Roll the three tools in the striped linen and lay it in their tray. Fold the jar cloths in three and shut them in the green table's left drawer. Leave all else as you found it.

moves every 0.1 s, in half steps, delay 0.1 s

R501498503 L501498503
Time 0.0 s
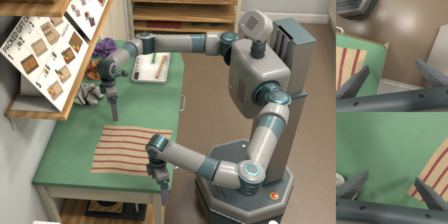C544 R432848612500600500531500405128e472797685 L493846491500600500531500405128e573789464

E490499
E466495
R502498501 E433491
E401486
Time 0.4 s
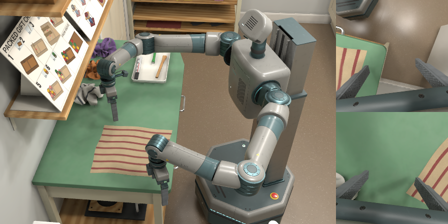C544 R432848612500600500531500405128e472797685 L493846491500600500531500405128e573789464

E379483
E371482
E380483
E405487
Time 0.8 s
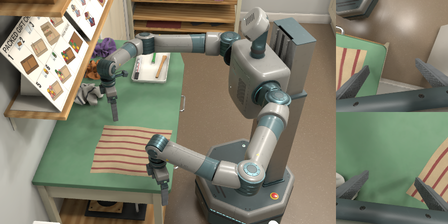C544 R432848612500600500531500405128e472797685 L493846491500600500531500405128e573789464

E440492
hold
hold
hold
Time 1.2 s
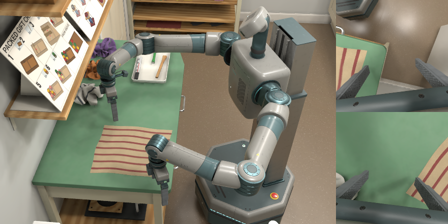C544 R432848612500600500531500405128e472797685 L493846491500600500531500405128e573789464

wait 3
E501498
E505484
E512456
E521422
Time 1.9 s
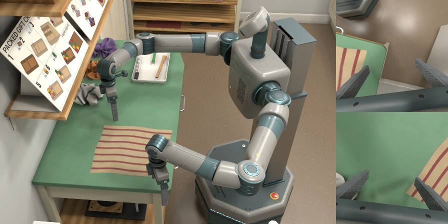C544 R432848612500600500531500405128e472797685 L493846491500600500531500405128e573789464

E528394
E532380
E531385
E525406
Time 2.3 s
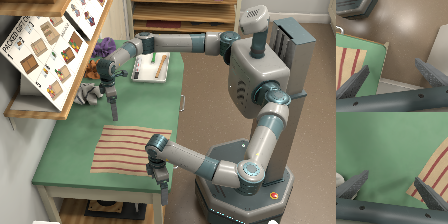C544 R432848612500600500531500405128e472797685 L493846491500600500531500405128e573789464

E516440
hold
hold
hold
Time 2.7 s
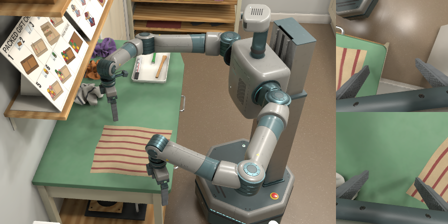C544 R432848612500600500531500405128e472797685 L493846491500600500531500405128e573789464

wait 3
E499501
E485507
E457519
E423534
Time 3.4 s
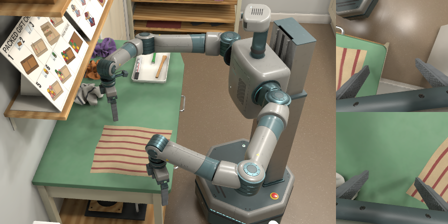C544 R432848612500600500531500405128e472797685 L493846491500600500531500405128e573789464

E393547
E374556
E369558
E380553
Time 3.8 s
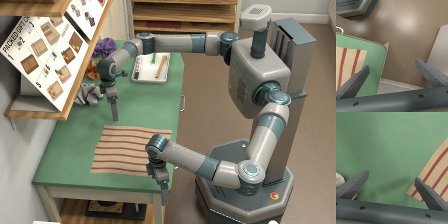C544 R432848612500600500531500405128e472797685 L493846491500600500531500405128e573789464

E406542
E441526
hold
hold
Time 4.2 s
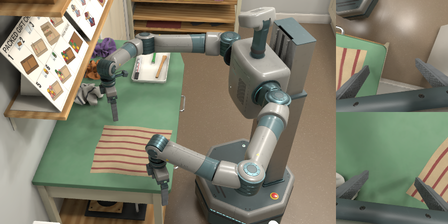C544 R432848612500600500531500405128e472797685 L493846491500600500531500405128e573789464

hold
hold
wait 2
E501500
E509500
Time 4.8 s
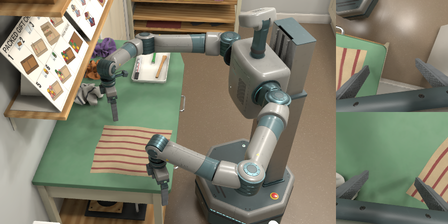C544 R432848612500600500531500405128e472797685 L493846491500600500531500405128e573789464

E526500
E548500
E573500
E598500
